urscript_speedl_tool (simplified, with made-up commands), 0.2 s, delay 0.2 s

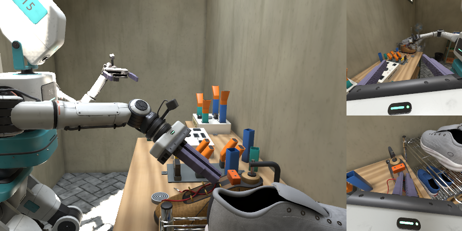R 107 292 596, 78 57 -25, -42 19 -89, 9. L -257 108 1340, 49 15 -86, -86 -7 -50, 128. Base. Camera 431, 0 22 98, 100 -1 0

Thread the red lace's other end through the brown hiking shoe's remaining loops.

right: speedl(in_tool([-0.012, -0.006, -0.005, 0.05, 0.08, -0.05]), a=5)
right: rq_move(211)
left: speedl(in_tool([0.000, 0.000, 0.000, 0.00, 0.00, 0.00]), a=5)
left: rq_move(0)
set_base([0.000, 0.000, 0.00])
